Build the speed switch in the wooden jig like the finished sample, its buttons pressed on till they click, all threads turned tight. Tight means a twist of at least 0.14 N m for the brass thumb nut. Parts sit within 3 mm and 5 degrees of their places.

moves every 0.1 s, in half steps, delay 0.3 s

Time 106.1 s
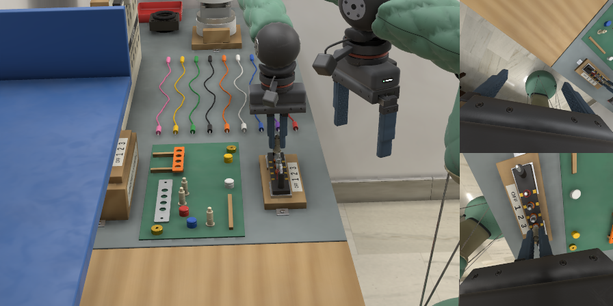C528 R516685600500600500400500497011e505604723 L544637514500600500458500591110e645611444

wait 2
R500486500
R500472500
R500450500e508478496
R494440498500494500500e508478494
R461460484500478500500e493500482
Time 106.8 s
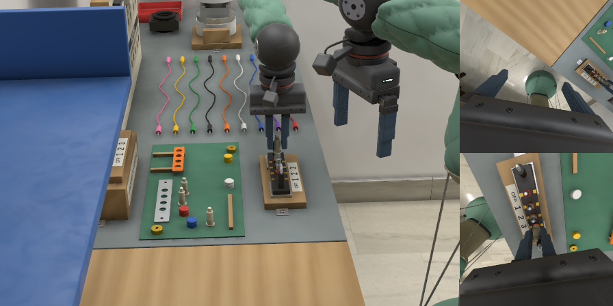C528 R516684600500600500400500497018e506604724 L544637514500600500458500591110e645611444

R421494470500462500505e478522465
R400518461500454500500
R400526459500452502506
R402526462500450502500
R406528462500452502500e470536447
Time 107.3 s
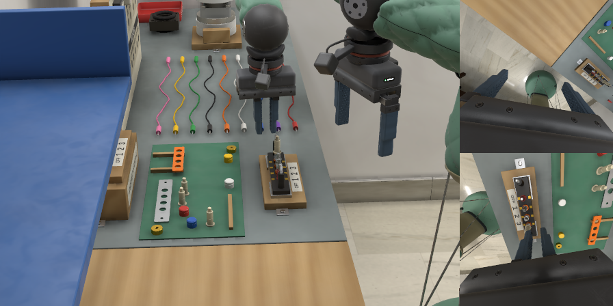C528 R505676595501600500403501478019e504604719 L545637514500600500458500591110e645611444

R413528466500456502500e474532447
R421528468500460502500e476534449
R433526475498466500500e480534457
R449522480498474500500
R466516488500484502500
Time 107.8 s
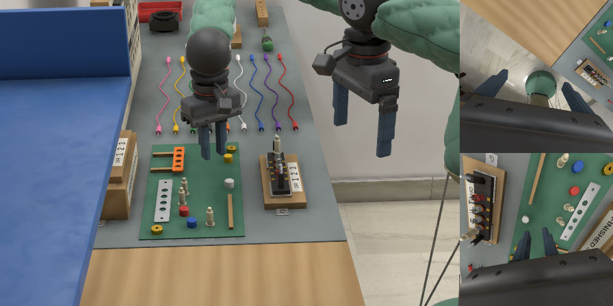C528 R480684585500600501420501439024e498612708 L545637514500600500458500591110e645611444

R482510495
R494502500
hold
hold
hold
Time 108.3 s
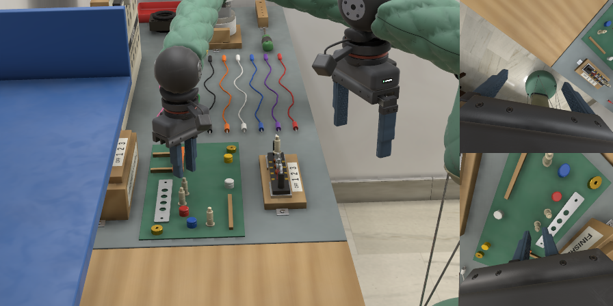C528 R469689581500600501431501427024e496616704 L544637514500600500458500591110e645611444

R502510500
R502524500
R502538502
R502542504
R502534502
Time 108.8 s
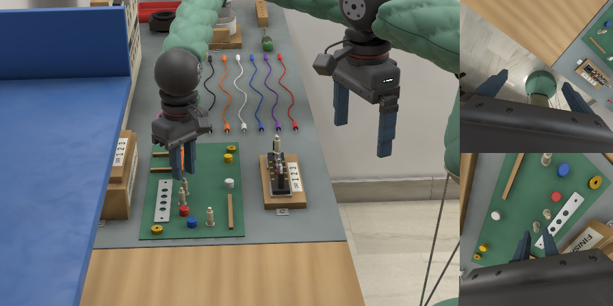C528 R469692581500600500431500427024e495617703 L545637514500600500458500591110e645611444

R502520502
R502508502
hold
hold
R500498502498500500484
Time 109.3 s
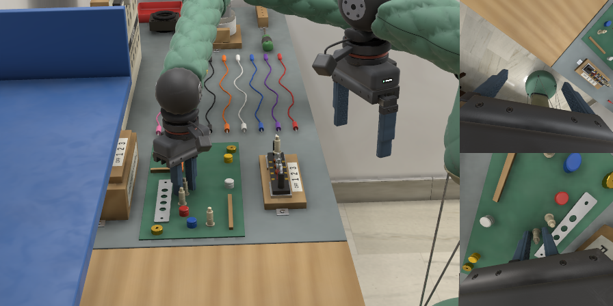C528 R469700581500600501431500427024e494621703 L544637514500600500458500591110e645611444

hold
hold
hold
hold
R502496500500500500497
R502496502500500500497
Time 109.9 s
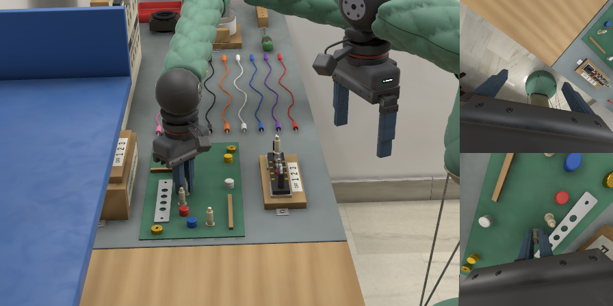C528 R469700581500600500431500427011e494621703 L544637514500600500458500591110e645611444

R502496502500500500497
R502498502500500500504
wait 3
R504486502500502500500e498496490
R510476504500506500500e500490490
R534466512500518500500e506482504
R559464519500530500500
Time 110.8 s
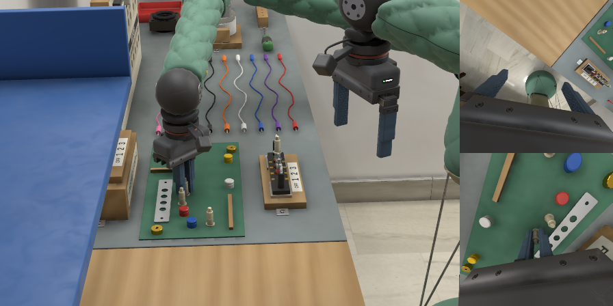C528 R469700581500600500431500427011e494620703 L544637514500600500458500591110e645611444

R581456526500540500500
R595458530500546500500
R603460531500550500500e517468525
R603464529500550498500e517466519
R595470528500544498500e515470517
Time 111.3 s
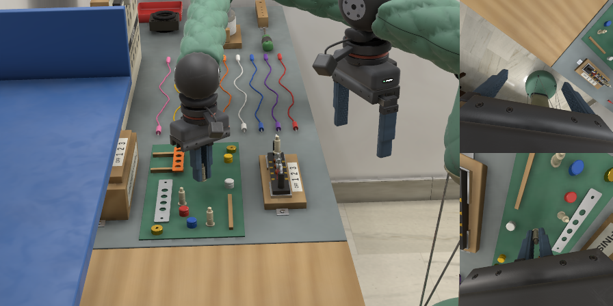C528 R483691585500600500415500447011e498613710 L545637514500600500458500591110e645611444

R585476526500540498500
R573480523500534498500
R561484519500528498500
R543490514500518500500
R532496509500510500500
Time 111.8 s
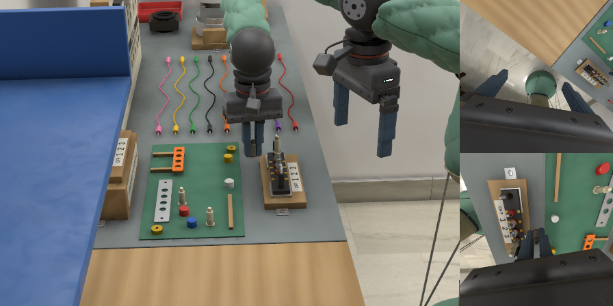C528 R508683592500600500401500485011e503604716 L545637514500600500458500591110e645611444

R516502505
R508506502e496502492
R502508502
R502508502
R500508504
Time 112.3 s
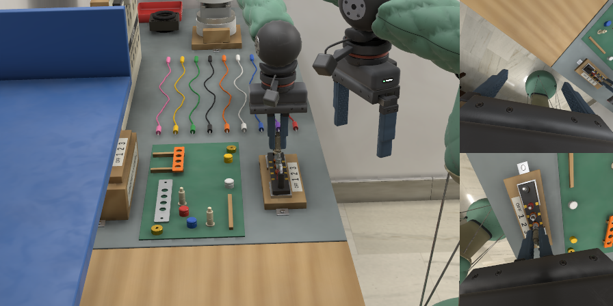C528 R516682594500600500400500497011e504602717 L544637514500600500458500591110e645611444

R500508502
hold
R502500502
hold
hold
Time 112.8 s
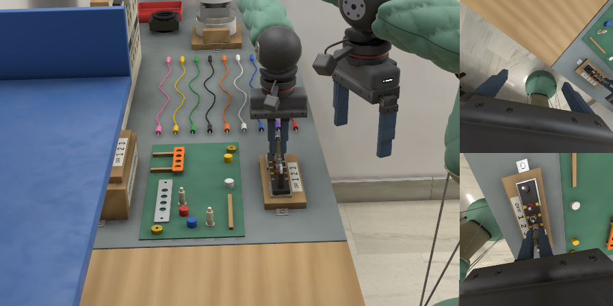C528 R516685594500600500400500496011e504603717 L544637514500600500458500591110e645611444

R502502502
R502506502
R500506502
R500504502500502500510
R502502502500502500506
hold
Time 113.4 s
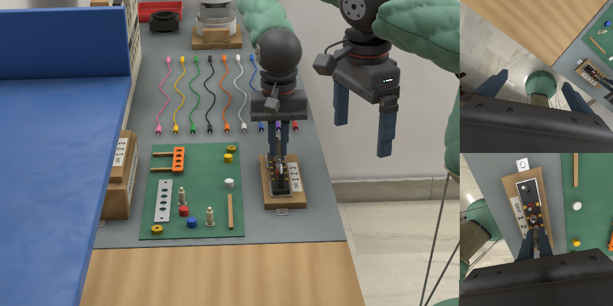C528 R517686594500600500400500496011e503604717 L545637514500600500458500591110e645611444

hold
hold
hold
R500488500
R500474500
R502452502
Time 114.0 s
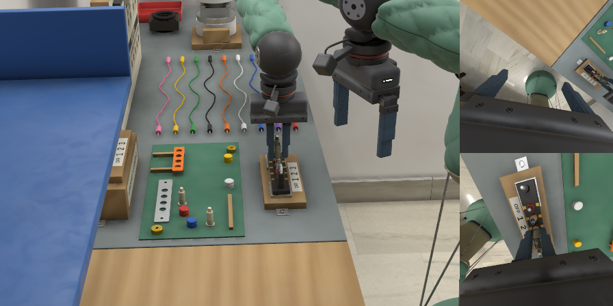C528 R517687594500600500400500497017e503604717 L545637514500600500458500591110e645611444

R500436502e510478500
R484434493e508478494
R463444482500498500503e501486482
R435478471e487504467
R416510462500500500506e478520455
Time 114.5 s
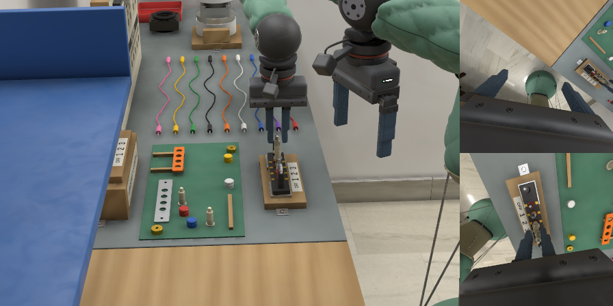C528 R515675593500600500400500497017e506599718 L545637514500600500458500591110e645611444

R408530458e472530447
R408534458e472532445
R410534458e473532443
R414536460e475532443
R418536462e477534443
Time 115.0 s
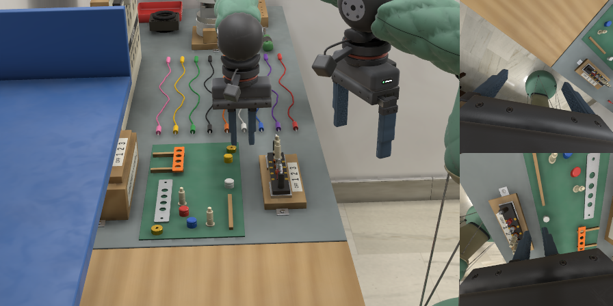C528 R494677583501600500400501497023e501602708 L544637514500600500458500591110e645611444

R425532467e478532445
R441528473
R453524480
R470518489
R484508493
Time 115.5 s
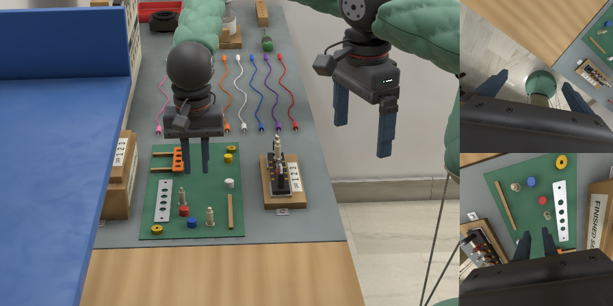C528 R473686573501600500400501497023e497609696 L544637514500600500458500591110e645610444

R496504498
R500500502
hold
hold
R502510502
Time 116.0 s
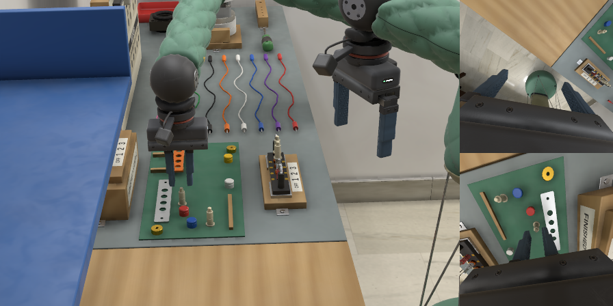C528 R469689571500600500400500497023e495611693 L545637514500600500458500591110e645610444

R502522502
R500536502
R500542502
R502536502
R502522504e495514486
R502506502
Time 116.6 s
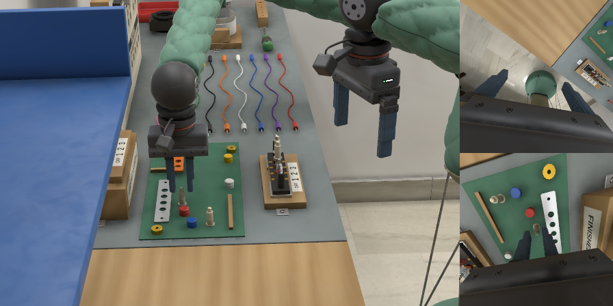C528 R469695571500600500400500497023e494615693 L545637514500600500458500591110e645610444

R502500502
hold
R500498502500500500484
hold
hold
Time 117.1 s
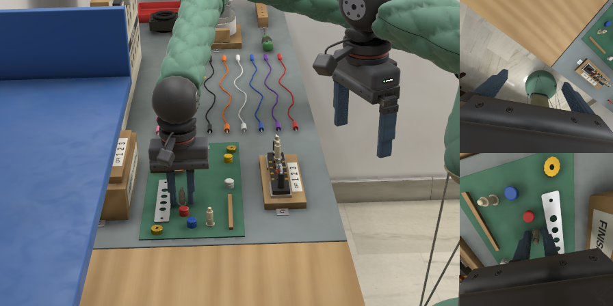C528 R469700571500600500400500497023e494615692 L545637514500600500458500591110e645611444

hold
hold
hold
R502496504500500500504
hold
hold
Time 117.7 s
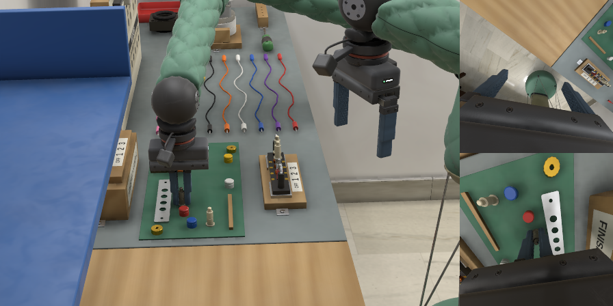C528 R469700571500600500400500497011e494615692 L545637514500600500458500591110e645611444

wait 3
R502490502
R508480504
R528470511
R549466518
R571462527
R585460532e513476531
R593462534e515474531
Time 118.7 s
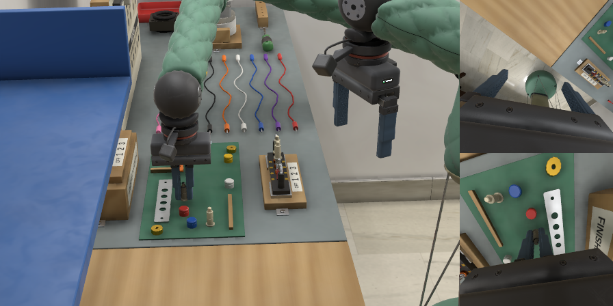C528 R472696572500600500400500497012e495613695 L544637514500600500458500591110e645611444

R596464536e513478529
R595468534e511484527
R587472532e509488522
R577476529e509488516
R567480525e507488512
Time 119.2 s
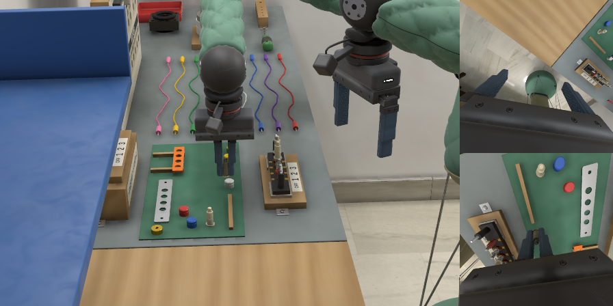C528 R495687580500600500400500497011e500605705 L545637514500600500458500591110e645610444

R555486521
R545490518
R531494513
R522500509
R512504505
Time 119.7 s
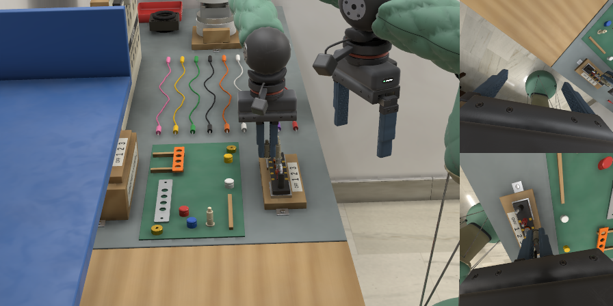C528 R513682587500600500400500497011e503601710 L545637514500600500458500591110e645611444

R506506502
R502508502
R500508502
R500508502
R500506502
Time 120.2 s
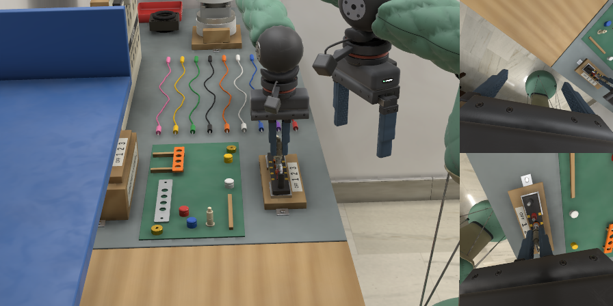C528 R517683588500600500400500497011e502602711 L544637514500600500458500591110e645611444

hold
R502498502
hold
hold
R500502502
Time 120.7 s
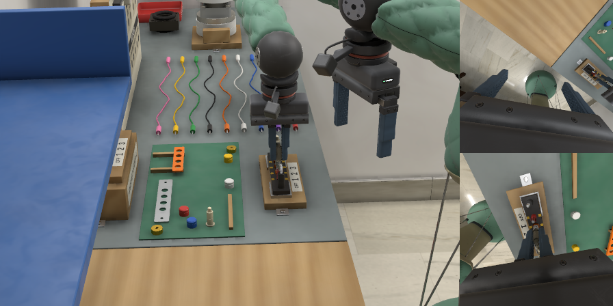C528 R517685588500600500400500497011e502602710 L545637514500600500458500591110e645611444

R500506502
R502508502
R502506502498500500510
R502502502498500500506
hold
hold
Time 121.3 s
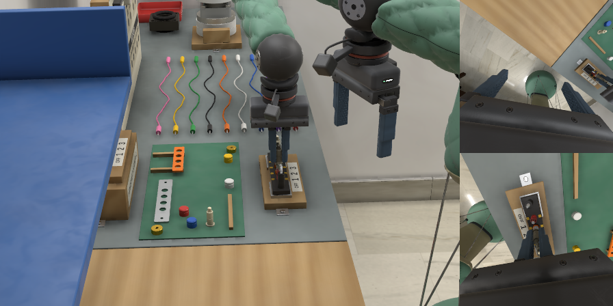C528 R517687588500600500400500497011e502603710 L544637514500600500458500591110e645611444

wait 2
R500486502e500496492
R502472502e504488494
R502448502
R498432500
R477440479
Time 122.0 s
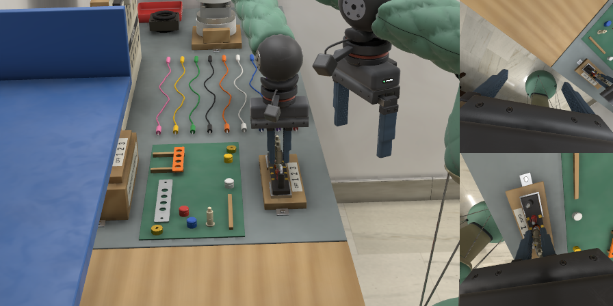C528 R517685588500600500400500497017e502602711 L544637514500600500458500591110e645611444

R454466454e492492450
R437500433
R429522425
R425534423
R425538425500500502500e476530411
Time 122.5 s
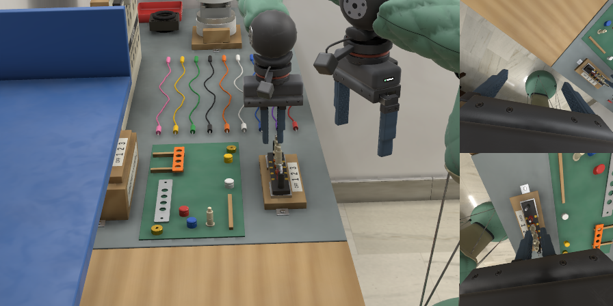C528 R510674581501600500400501497017e502598704 L545637514500600500458500591110e645611444

R431538431e480530415
R437534435e482534421
R448532448e483536433
R460526460e488528445
R475520475e490528461
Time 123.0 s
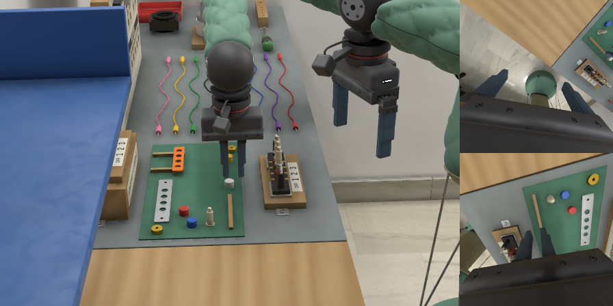C528 R491683561501600501400501497017e497605684 L544637514500600500458500591110e645611444

R487512487e493522474
hold
R498498500
hold
R502498502
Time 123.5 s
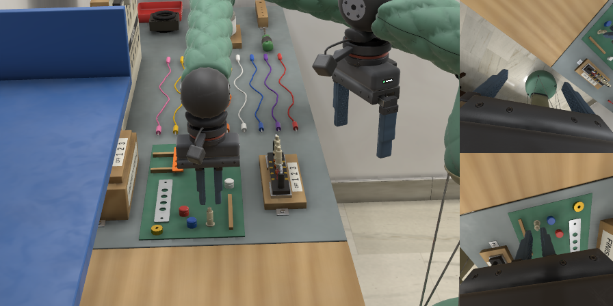C528 R483689553500600500400500497017e496608677 L545637514500600500458500591110e645611444

R502500504
R502510504
R502522502
R500534502
R500542502
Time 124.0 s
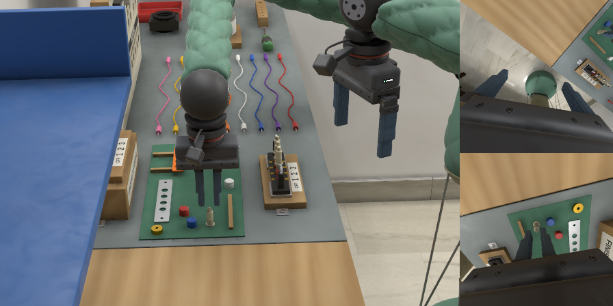C528 R483690553500600500400500497017e496609677 L545637514500600500458500591110e645611444

R502536502
R502522502
hold
R502500502
R502496502500500500490
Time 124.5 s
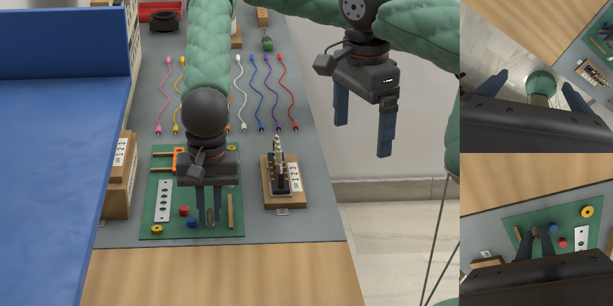C528 R483699553500600500400500497017e494613675 L544637514500600500458500591110e645611444

hold
hold
hold
hold
hold
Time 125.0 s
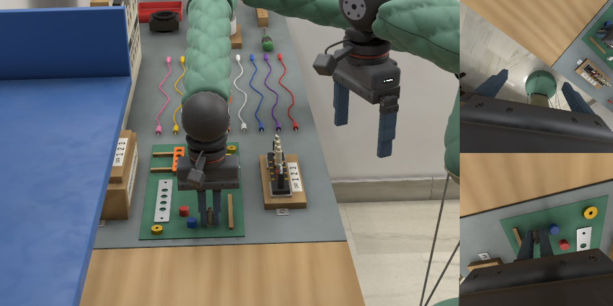C528 R483700553500600500400500497011e494614675 L545637514500600500458500591110e645611444

R502488504
R508478508
R523466523
R542460538e507478528
R560458555e510472542
R573458563
R579460570
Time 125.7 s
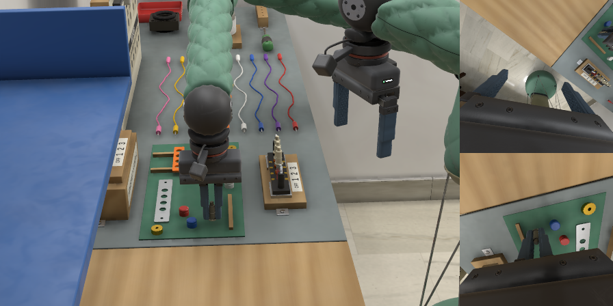C528 R486695556500600500400500497011e495610680 L544638514500600500458500591110e645611444

R575462565
R569468561e512484547
R560474553e510488539
R552480544e509492532
R544486538e505496524
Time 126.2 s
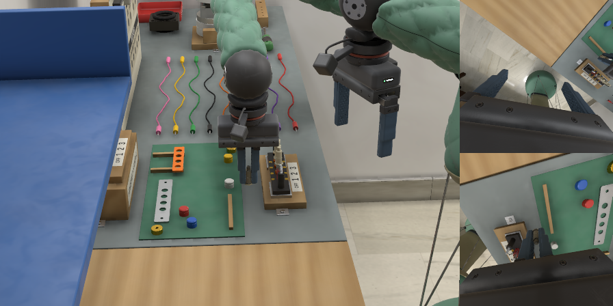C528 R505685572499600500400499497011e499602696 L545637514500600500458500591110e645611444

R531490529
R521496521
R512504511
R506508504
R502508502
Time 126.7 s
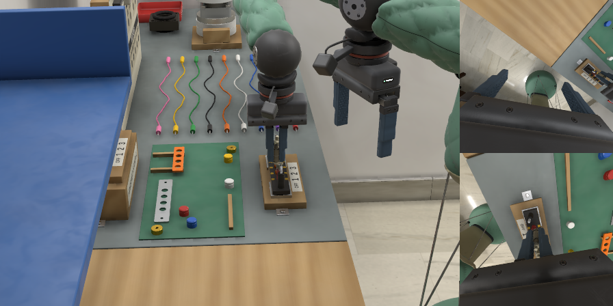C528 R516682581500600500400500497011e502599704 L545637514500600500458500591110e645611444

R500508502
R500508502
R500506502
R502502502
hold
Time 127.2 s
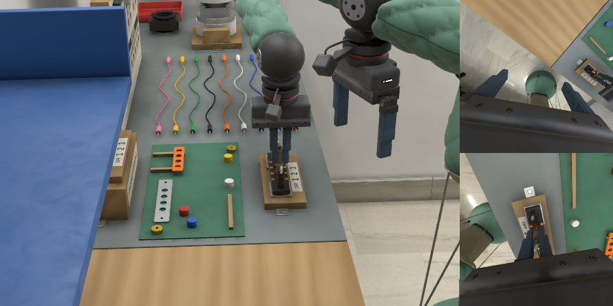C528 R517684582500600500400500497011e501601704 L544637514500600500458500591110e645611444

hold
hold
R500502504
R500506504
R500506502
R502506502500500500510
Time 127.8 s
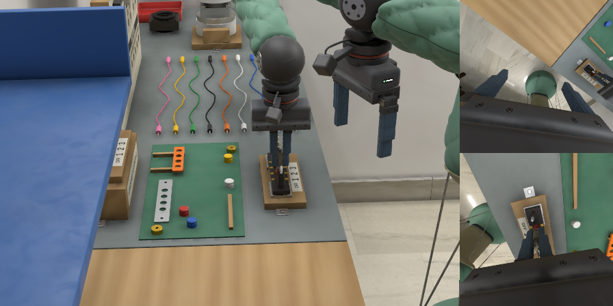C528 R517685582500600500400500497011e501601704 L545637514500600500458500591110e645611444

R502502502500500500507
hold
hold
hold
hold
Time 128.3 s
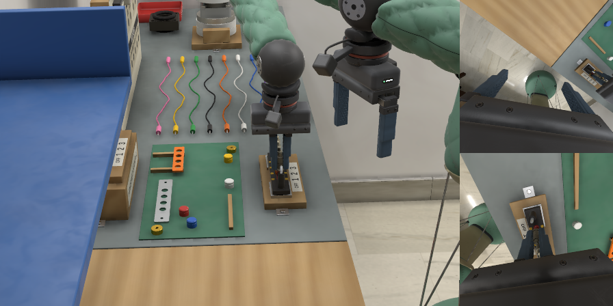C528 R517687582500600500400500497021e501602704 L545637514500600500458500591110e645611444

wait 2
R502488502
R502476502
R500454502e508484502
R498436504e512478507
R485428513e511482517
R467438525500500500503e509494528
